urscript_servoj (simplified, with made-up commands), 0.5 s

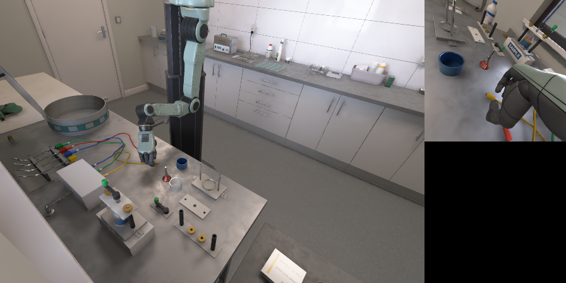R joints 57 0 111 26 -84 -36, 409 -306 15, 1 8 -100, 96 -28 -1, 13, tips 22 34 128, 23 79 131, 8 52 89, -13 48 79. Torso joints 703. Base. Camera 1231 -344 745, -74 32 -59, 35 94 7
servoj([0.9901, -0.0059, 1.9309, 0.4497, -1.4610, -0.6229])
rq_move(227)
set_thumb([0.022, 0.034, 0.128])
set_index([0.023, 0.079, 0.131])
set_middle([0.008, 0.052, 0.089])
set_ring([-0.013, 0.048, 0.079])
set_torso([0.703])
set_base([0.000, 0.000, 0.0000])

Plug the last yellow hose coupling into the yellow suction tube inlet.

servoj([0.9882, -0.0167, 1.8923, 0.4521, -1.4153, -0.6423])
rq_move(226)
set_thumb([0.021, 0.033, 0.128])
set_middle([0.008, 0.053, 0.089])
set_ring([-0.013, 0.048, 0.080])
